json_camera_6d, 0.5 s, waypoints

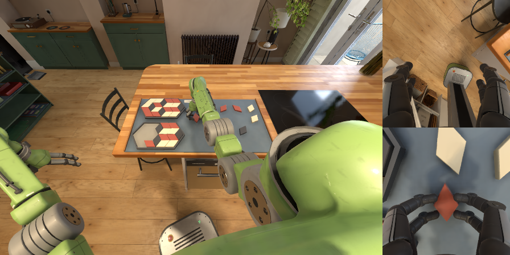R 32 -64 915, 0 60 80, 100 -7 6, 26, tips 18 -22 131, 18 20 131, -18 21 131, -18 -21 131. L -544 183 564, 0 61 80, 75 -53 40, 126, tips 18 74 147, 18 -74 147, -18 -74 147, -18 74 147. Base. Head -25 53. Camera 714, 0 -60 -80
{"right": {"position": [0.032, -0.064, 0.915], "rotation": [-0.087, -0.794, 0.601, 0.996, -0.067, 0.056], "gripper": 0.026, "thumb": [0.018, -0.022, 0.131], "index": [0.018, 0.020, 0.131], "middle": [-0.018, 0.021, 0.131], "ring": [-0.018, -0.021, 0.131]}, "left": {"position": [-0.544, 0.183, 0.564], "rotation": [-0.665, -0.595, 0.451, 0.746, -0.529, 0.404], "gripper": 0.126, "thumb": [0.018, 0.074, 0.147], "index": [0.018, -0.074, 0.147], "middle": [-0.018, -0.074, 0.147], "ring": [-0.018, 0.074, 0.147]}, "base": [0.000, 0.000, 0.000], "head": [-0.431, 0.918]}

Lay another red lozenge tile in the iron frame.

{"right": {"position": [-0.028, -0.055, 0.865], "rotation": [-0.277, -0.768, 0.578, 0.961, -0.218, 0.171], "gripper": 0.011, "thumb": [0.018, -0.017, 0.128], "index": [0.018, 0.010, 0.126], "middle": [-0.018, 0.011, 0.126], "ring": [-0.018, -0.010, 0.126]}, "left": {"position": [-0.544, 0.183, 0.564], "rotation": [-0.665, -0.595, 0.451, 0.746, -0.529, 0.403], "gripper": 0.126, "thumb": [0.018, 0.074, 0.147], "index": [0.018, -0.074, 0.147], "middle": [-0.018, -0.074, 0.147], "ring": [-0.018, 0.074, 0.147]}, "base": [0.000, 0.000, 0.000], "head": [-0.430, 0.918]}
